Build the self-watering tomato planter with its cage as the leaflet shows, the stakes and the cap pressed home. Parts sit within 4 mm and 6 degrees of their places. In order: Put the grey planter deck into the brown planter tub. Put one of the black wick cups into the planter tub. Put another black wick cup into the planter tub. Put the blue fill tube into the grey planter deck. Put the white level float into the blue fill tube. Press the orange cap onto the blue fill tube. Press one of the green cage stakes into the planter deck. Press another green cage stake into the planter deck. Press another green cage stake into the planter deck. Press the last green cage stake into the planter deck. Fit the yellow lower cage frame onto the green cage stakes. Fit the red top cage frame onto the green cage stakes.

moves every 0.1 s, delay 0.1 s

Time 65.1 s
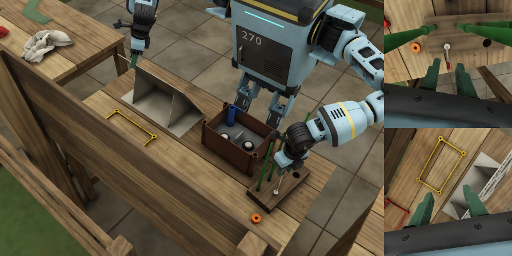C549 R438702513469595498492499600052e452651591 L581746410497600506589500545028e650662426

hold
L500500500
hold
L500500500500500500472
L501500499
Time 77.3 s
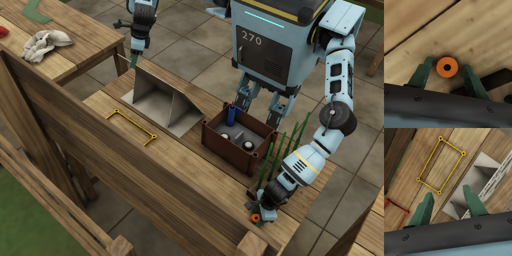C549 R438701513469595498492500600052e452651590 L560795387480598498491500600054e617695429

hold
hold
L501499498500500500460
L501499498500500500460
L501499499500500500460
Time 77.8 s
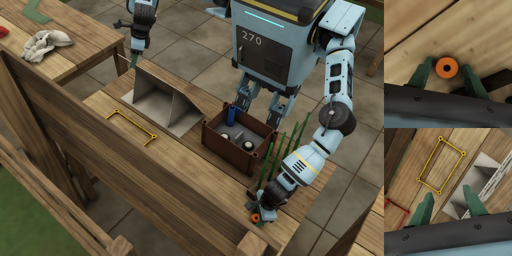C549 R438702513469595498492500600052e452651591 L561795387479598498491500600054e617695429

hold
L500500499
L500500499500500500460
L500500500500500500462
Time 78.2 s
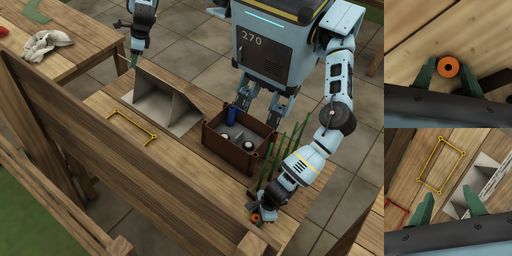C549 R438701513469595498492500600052e452651591 L561794386479598498491500600037e617695429

hold
hold
L500491500
L500479500e506480493
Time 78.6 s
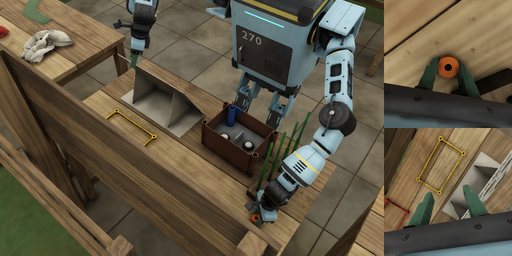C549 R438702513470595498492500600052e452651591 L561794387479598498491500600035e617695429

L500463499e511468490
L500453499e515464490
L501446499e518462491
L500444499
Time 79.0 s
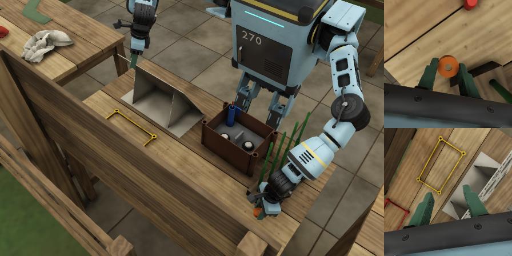C549 R438702514470595498492500600052e452651591 L561777386479598498491500600035e622683425

L500443499500500499500
L500442499
L500443499e513468500
L499443500500501500500e511469501
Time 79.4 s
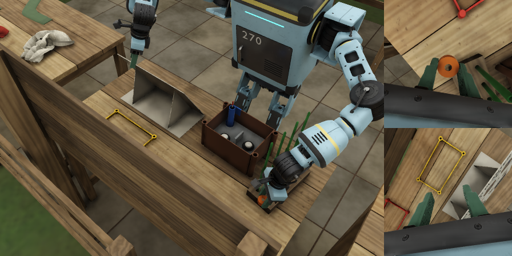C549 R438702513470595498492500600052e452651591 L561753387479598498491500600035e630668423

L497444506500502500500e511470503
L493449515500503499500
L487459528500506499500
L482473540500509500500
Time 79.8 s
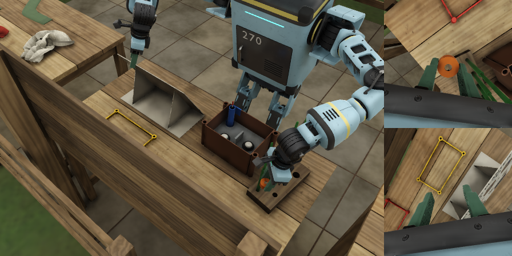C549 R438701513469595498492500600052e452651591 L559730391480598499495500600035e635655425

L478488547500510500500e494488502
L477500551501511500500e487492501
L477506553501511500500e483495501
L479508553501511500500e481496501
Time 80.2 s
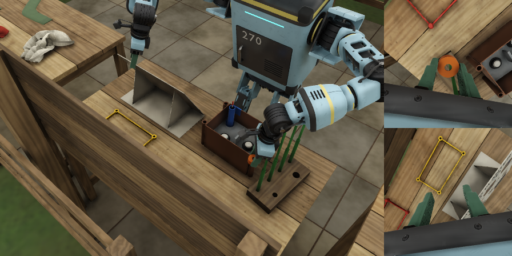C549 R438702514470595498492499600052e452651590 L549726412480598502510500599035e632650425

L482508553500511500500e481497501
L484510554500511500500e478497502
L486508555500512500500e478496503
L490508556501512500500e477497504
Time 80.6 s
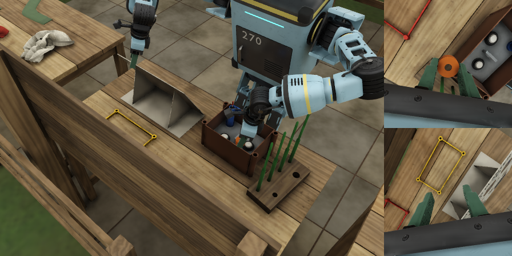C549 R438701513469595498492500600052e452651590 L541729435481598505527500596035e623648426

L494509557501511500500e477499504
L496508556501511501500e476498505
L499508556501511500500
L502508556500511500500
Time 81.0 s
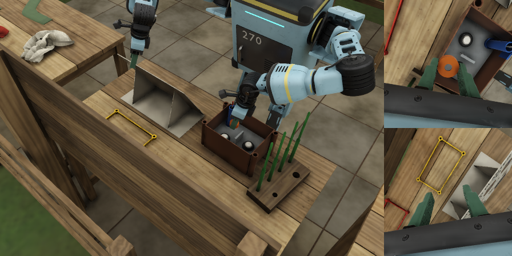C549 R438702513470595498492499600052e452651590 L539733460482598509543499590035e613647428

L504507557500511500500
L505508557501511500500e468499512
L505508555501511500500e466500514
L505507551501510500500e466502515
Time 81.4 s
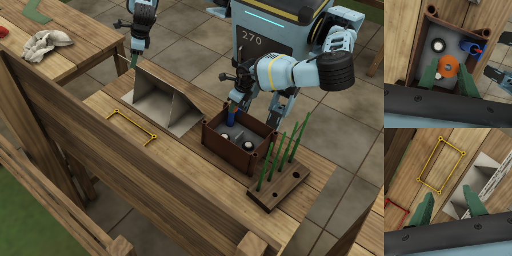C549 R438701513469595498492500600052e452651591 L540737484484598511557500582035e600647432

L504505539501508500500
L503503526500505500500
L502501513500503500500
L501501504
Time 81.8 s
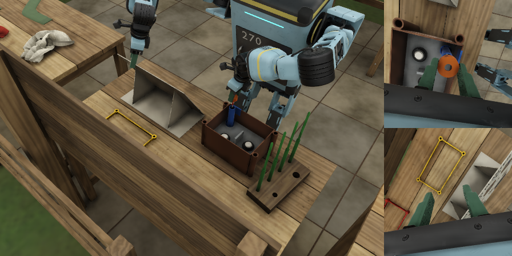C549 R438701514469595498492500600052e452651591 L542739499486598513565499576035e588648438

hold
hold
hold
hold
L500508499
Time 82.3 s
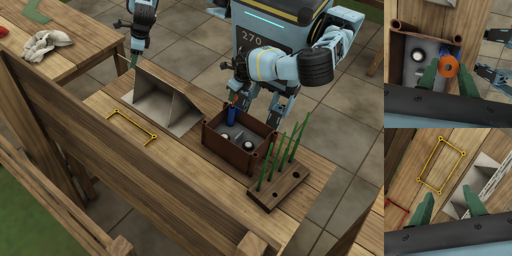C549 R438701513469595498492500600052e452651591 L542739500486598513566499575035e587648438

L500516497
L500519498
L500519499
L500522500500500501500
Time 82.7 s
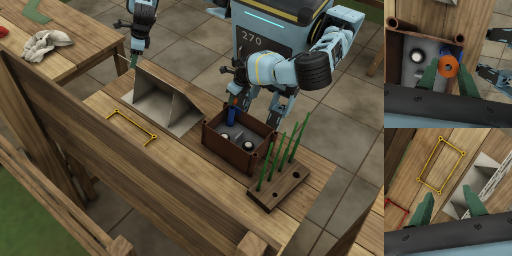C549 R438702513470595498492499600052e452651591 L542744499486598513566499575035e586652438

L500523500
L500519501e494512502
L500514501
L500511500
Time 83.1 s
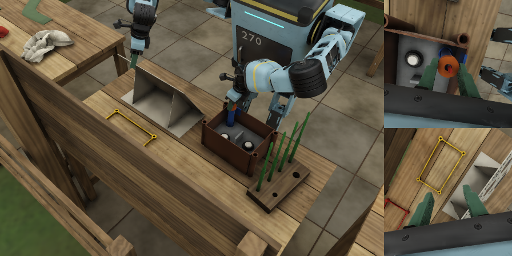C549 R438702513469595498492499600052e452651591 L542754499486598514566499575035e584659438

L501511499
L501512499
hold
L502506499
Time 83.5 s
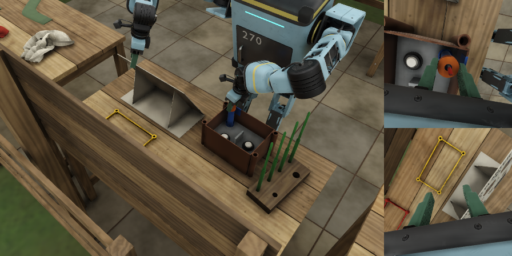C549 R438702514469595498492500600052e452651590 L542755499484598514566500575035e584660438

L502501499
L501500499
hold
hold
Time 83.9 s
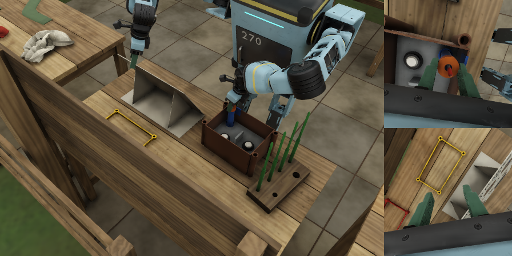C549 R438702513470595498492499600052e452651590 L542755499485598514566500575035e584660438

hold
hold
L501500500500500499512
hold
hold
